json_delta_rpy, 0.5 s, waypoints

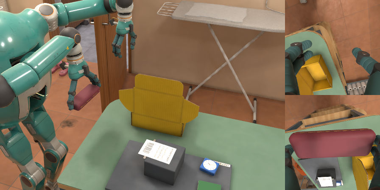R 417 -27 174, 13 0 -99, 1 100 0, 126, tips 0 -84 140, 12 83 141, -12 82 141. L 421 293 219, -1 0 -100, 22 98 0, 79, tips 0 48 146, 12 -48 147, -12 -48 147. Base. Camera 1004 -746 844, -35 73 -59, 90 44 1

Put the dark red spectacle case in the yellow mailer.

{"right": {"position": {"x": 0.0, "y": 0.5, "z": 1.2}, "rotation": {"roll": 0.2, "pitch": -0.1, "yaw": 0.1}, "thumb": {"thumb_x": 0.0, "thumb_y": 7.5, "thumb_z": 3.5}, "index": {"index_x": 0.0, "index_y": -5.3, "index_z": 2.0}, "middle": {"middle_x": 0.0, "middle_y": -6.0, "middle_z": 3.1}}, "left": {"position": {"x": 0.1, "y": 0.5, "z": 0.5}, "rotation": {"roll": 0.0, "pitch": -0.1, "yaw": 0.2}, "grip": 0.63, "thumb": {"thumb_x": 0.0, "thumb_y": 0.1, "thumb_z": 0.0}, "index": {"index_x": 0.0, "index_y": -0.4, "index_z": -0.1}, "middle": {"middle_x": 0.0, "middle_y": -0.4, "middle_z": -0.1}}, "base": {"forward": 2.6, "left": 24.8, "turn_left": -2.2}}
